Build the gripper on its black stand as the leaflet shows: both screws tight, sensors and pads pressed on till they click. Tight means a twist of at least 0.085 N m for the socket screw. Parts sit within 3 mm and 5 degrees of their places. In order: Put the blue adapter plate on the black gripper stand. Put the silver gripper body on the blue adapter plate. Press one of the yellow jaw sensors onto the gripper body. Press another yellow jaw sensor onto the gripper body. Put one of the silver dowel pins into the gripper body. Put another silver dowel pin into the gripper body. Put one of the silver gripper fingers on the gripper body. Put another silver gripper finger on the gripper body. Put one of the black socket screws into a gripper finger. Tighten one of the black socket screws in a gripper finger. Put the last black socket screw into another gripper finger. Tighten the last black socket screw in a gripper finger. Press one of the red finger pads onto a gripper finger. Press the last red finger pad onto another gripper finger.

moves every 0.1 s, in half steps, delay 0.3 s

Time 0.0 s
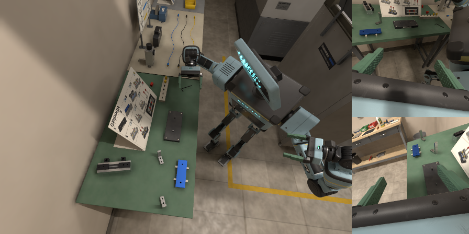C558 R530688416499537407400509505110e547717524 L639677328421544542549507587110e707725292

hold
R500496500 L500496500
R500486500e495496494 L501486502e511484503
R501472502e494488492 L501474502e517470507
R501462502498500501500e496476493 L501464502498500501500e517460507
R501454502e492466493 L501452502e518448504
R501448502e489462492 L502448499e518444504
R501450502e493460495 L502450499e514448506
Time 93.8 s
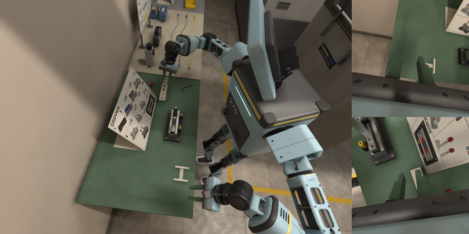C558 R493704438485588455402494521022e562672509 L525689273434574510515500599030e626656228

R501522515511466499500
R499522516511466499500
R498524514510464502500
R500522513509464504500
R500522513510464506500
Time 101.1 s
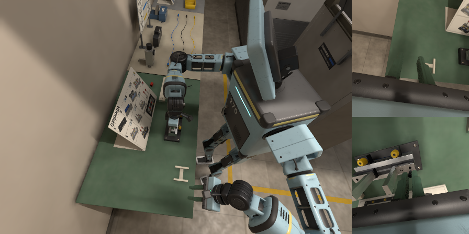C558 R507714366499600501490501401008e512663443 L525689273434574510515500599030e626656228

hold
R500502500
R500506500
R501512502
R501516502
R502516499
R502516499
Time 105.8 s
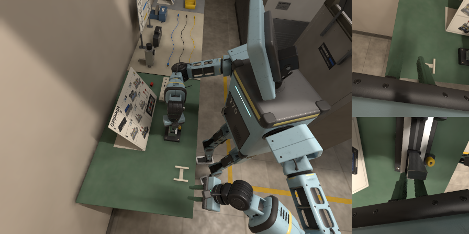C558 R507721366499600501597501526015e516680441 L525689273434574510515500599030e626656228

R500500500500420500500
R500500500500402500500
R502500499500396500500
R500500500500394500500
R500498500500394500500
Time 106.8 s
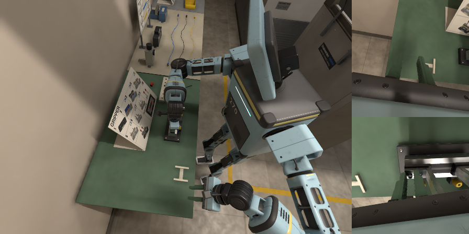C558 R508721366499600501481499598015e514674442 L525689273434574510515500599030e626656228

R500500500500394500500
R500500500500394500500
R500500500500394500500
R500500500500394500500
R500498500502394499500e497482499
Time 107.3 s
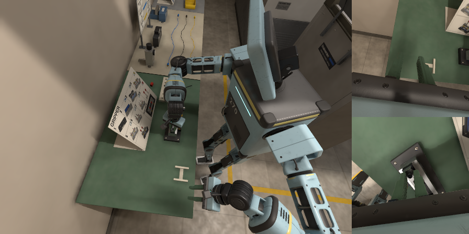C558 R508721366498600501406498535015e513671443 L525689273434574510515500599030e626656228

R500500500502392499500
R499500498499392498500
R500500500499394498500
R500498500500394500500
R500500500500394500500
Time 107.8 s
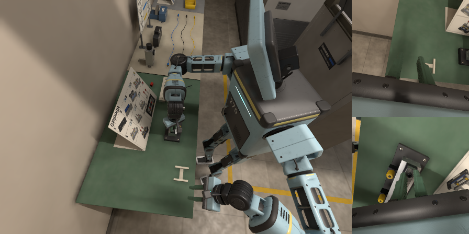C558 R508721366499600502421500438015e513667442 L525689273434574510515500599030e626656228

R500500500500394500500
R500500500500394500500
R500500500500394500500
R500500500500394500500
R500500500500392500500
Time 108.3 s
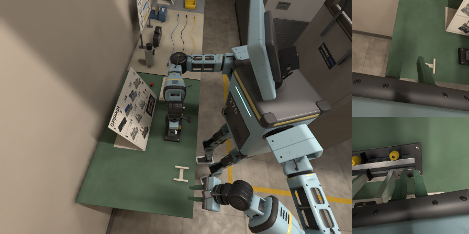C558 R508721366499600501511501401015e512664443 L525689273434574510515500599030e626656228

R500500500500396500500e497486499
R500500500500412500500
R500500500500432500500
R500500500500462500500
R500500500
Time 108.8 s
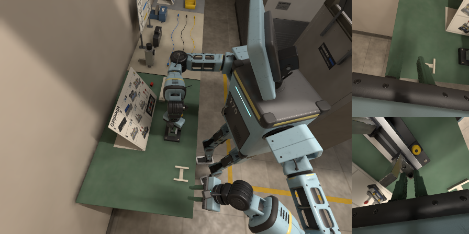C558 R508721366499600501589502455015e512662443 L525689273434574510515500599030e626656228

hold
R500500500500502500485
hold
R500500500500500500500
hold
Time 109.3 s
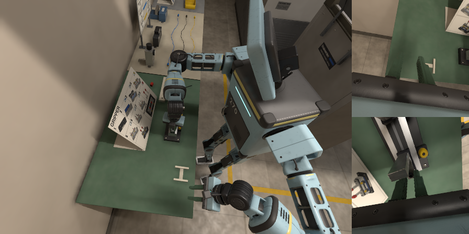C558 R508721366499600501597502477015e512661443 L525689273434574510515500599030e626656228

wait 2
R498500501500528500500
R498500501500558500500
R498500501500582500500
R498500501500598500500
R498500501500606500500
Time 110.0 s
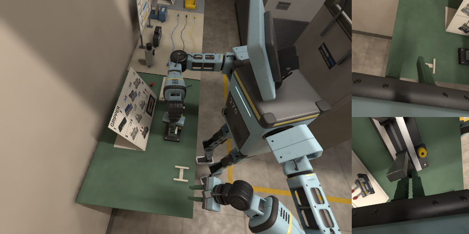C558 R508721366499600501595501469009e512661443 L525689273434574510515500599030e626656228

R498500501500608500500
R500500500500606500500
R500500500500608500500
R500500500500608500500
R500500500500606500500
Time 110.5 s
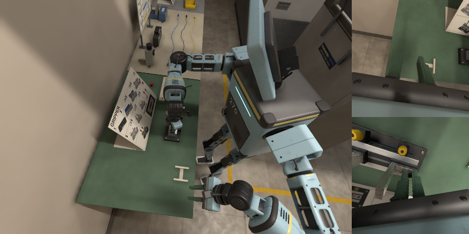C558 R508721366499600501534501406009e512664443 L525689273434574510515500599030e626656227

R500500500500608500500
R499500498500608500500
R499500498500608500500
R499500498500608500500
R497500499500608500500
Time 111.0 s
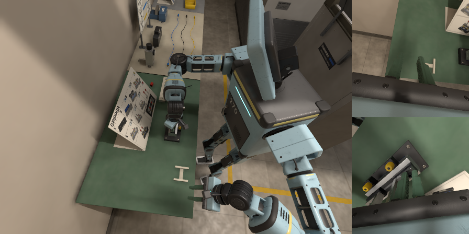C558 R508721366499600501437500423009e512666443 L525689273434574510515500599030e626656228

R497502499500608500500
R497502499501608502500
R497500499501608502500
R497502499499608503500
R497502499499606503500
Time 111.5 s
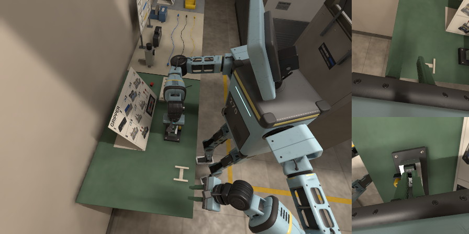C558 R508721366499600501401499514009e513669443 L525689273434574510515500599030e626656228

R497502499500606500500e502506499
R497502499500606500500
R497502499501608502500
R496502500501608502500
R496502500500608500500
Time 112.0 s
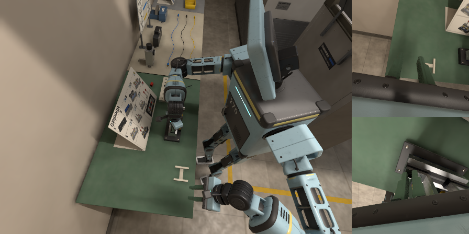C558 R508721366499600501461499592009e514673442 L525689273434574510515500599030e626656228

R496502502500608500500
R496502502501608502500
R496502502501606502500
R496502502501590502500
R496502502501568502500
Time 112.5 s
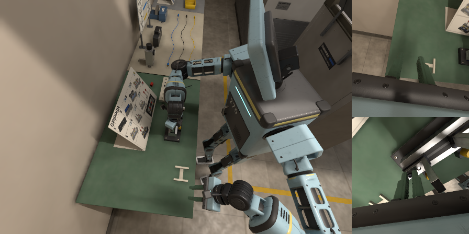C558 R508721366499600501559499581009e515677442 L525689273434574510515500599030e626656228

R496502502500538500500
hold
hold
R496502502501500502510
R496502502501500502506
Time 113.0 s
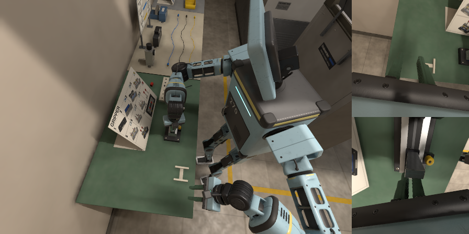C558 R508721366499600501598501522009e516680441 L525689273434574510515500599030e626656228

hold
hold
R502500499500494500500
R502500499500472500500
R500500500500444500500
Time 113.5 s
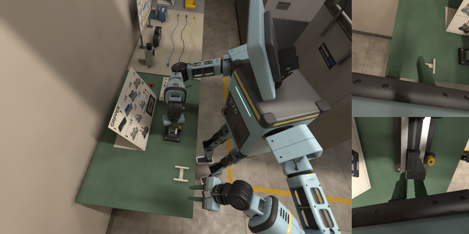C558 R507721366499600501598501520015e516680441 L525689273434574510515500599030e626656228

R500500500500420500500
R500500500500402500500
R500500500500394500500
R500498500500392500500
R500498500500392500500
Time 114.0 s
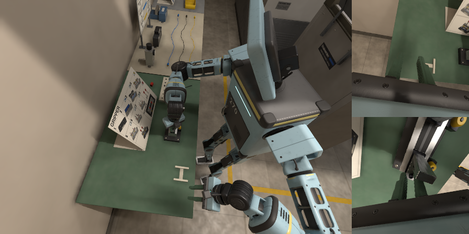C558 R507721366499600501583501557015e515678442 L525689273434574510515500599030e626656228

R502500499500394500500
R500500500500394500500
R500500500500392500500
R500500500500394500500
R500500500500394500500
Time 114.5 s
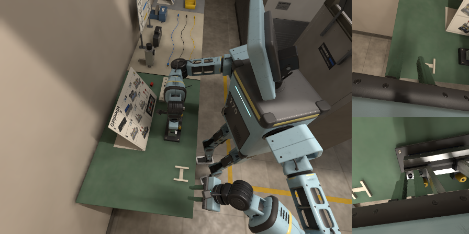C558 R508721366499600501495499600015e514674442 L525689273434574510515500599030e626656228

R500500500500392500500
R500500500500392500500
R500500500500394500500
R500500500500394500500
R500500500500392500500
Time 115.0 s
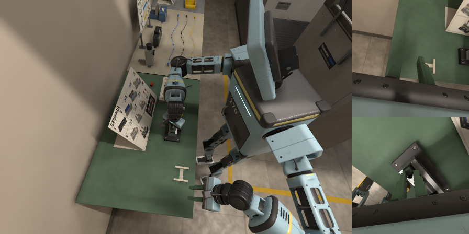C558 R508721366499600501412498547015e513670443 L525689273434574510515500599030e626656228

R500498500500392500500
R500498500500392500500e497482499
R500500500500392500500
R500500500500394500500
R500500500502394499500
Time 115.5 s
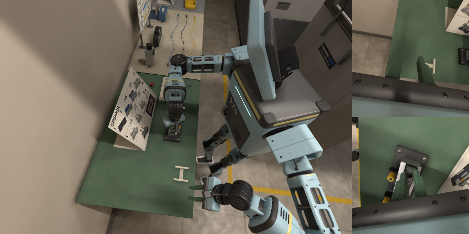C558 R508721366498600501414499449015e513667443 L525689273434574510515500599030e626656228

R500500500502392499500
R500500500500392500500
R500500500500392500500
R500500500500394500500
R499500498500392500500
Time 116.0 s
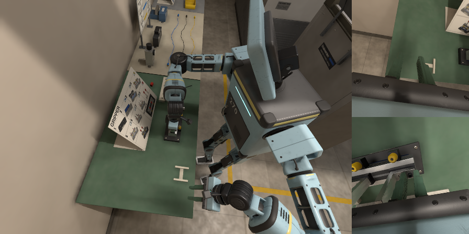C558 R508721366499600502500502400015e512664442 L525689273434574510515500599030e626656228

R500500500500394500500
R500500500500410500500
R500500500500432500500
R500500500500462500500
hold
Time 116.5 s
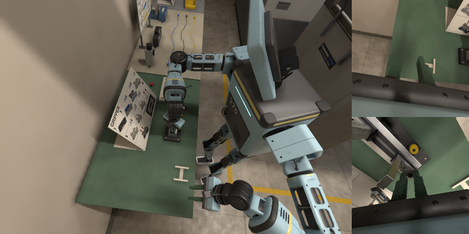C558 R508721366499600501585502448015e512662443 L525689273434574510515500599030e626656228

hold
R500500500500500500485
hold
hold
hold
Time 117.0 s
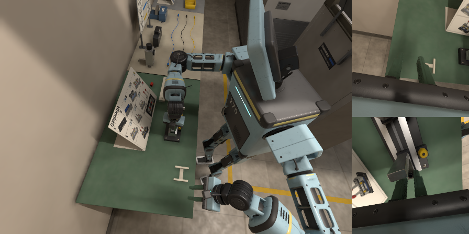C558 R508721366499600501597502478015e512662443 L525689273434574510515500599030e626656228

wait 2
R498500501500528500500
R498500501500558500500e499496498
R500500500500582500500
R500500500500600500500
R500500500500606500500
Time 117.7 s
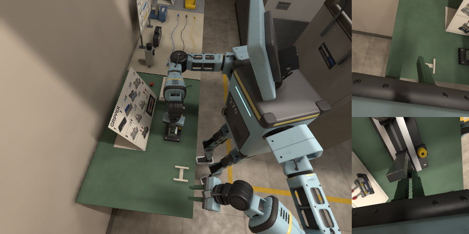C558 R508721366499600501595501470008e512662443 L525689273434574510515500599030e626656228

R500500500500606500500
R500500500500608500500
R500500500500608500500
R500500500500608500500
R500500500500608500500
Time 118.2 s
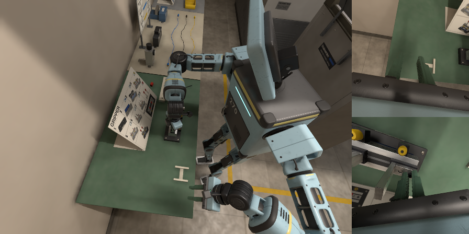C558 R508721366499600501534501406008e512663443 L525689273434574510515500599030e626656228

R499500498500606500500
R499500498500606500500
R499500498500606500500
R499500498500608500500
R499500498498608501500
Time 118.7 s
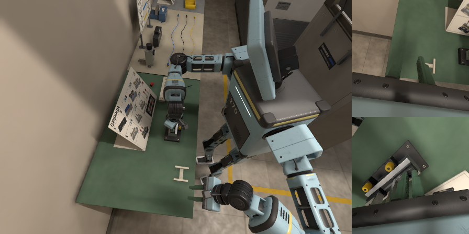C558 R508721366499600501437500423008e512666443 L525689273434574510515500599030e626656228

R499500498498608501500
R499500498500608500500
R499500498500608500500
R497500499501608502500
R497500499501608502500
